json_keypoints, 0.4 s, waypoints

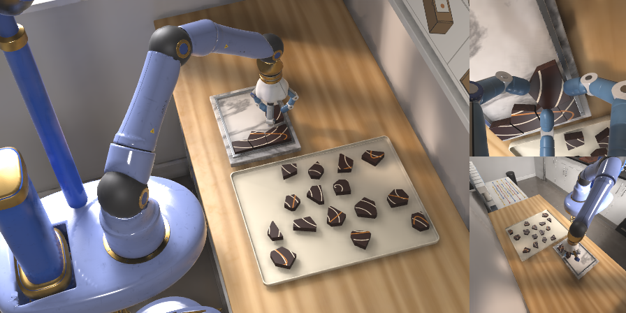R 504 321 893, 1 0 -100, 56 -83 1, 42, tips 0 -31 133, 25 14 133, -24 13 133. Base. Camera 118 -1040 2428, 12 63 -77, 96 -28 -8
{"arm": {"points": [503.1, 320.9, 1012.8, 486.8, 346.8, 892.6, 522.0, 295.2, 893.0], "thumb": [0.0, -31.0, 132.9], "index": [25.1, 14.2, 133.2], "middle": [-24.5, 13.3, 133.0]}, "base": [0.0, 0.0, 0.000]}

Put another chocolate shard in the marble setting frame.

{"arm": {"points": [502.0, 320.0, 995.6, 490.3, 340.1, 875.5, 517.1, 301.0, 875.7], "thumb": [0.0, -22.9, 128.9], "index": [14.9, 6.5, 126.4], "middle": [-14.4, 7.8, 128.0]}, "base": [0.1, -0.1, 0.000]}
